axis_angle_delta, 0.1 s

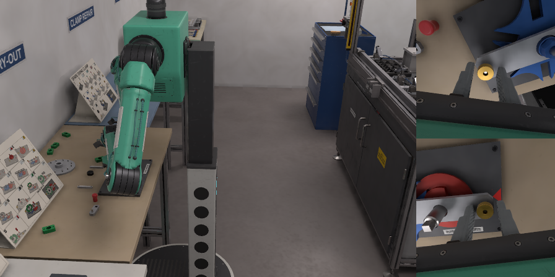R 214 -119 68, 1 0 -100, 7 -100 0, 35. L 216 139 71, -1 0 -100, -54 -84 0, 35. Base. Camera -230 1693 1009, 4 -90 -43, -100 -5 1

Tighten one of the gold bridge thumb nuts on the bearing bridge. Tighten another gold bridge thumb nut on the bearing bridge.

right position: 0.0 0.1 0.0; rotation: 0.00 0.02 1.00 27.0
left position: 0.0 0.0 -0.1; rotation: 0.02 -0.02 1.00 26.5
base: 0.0 0.0 0.0
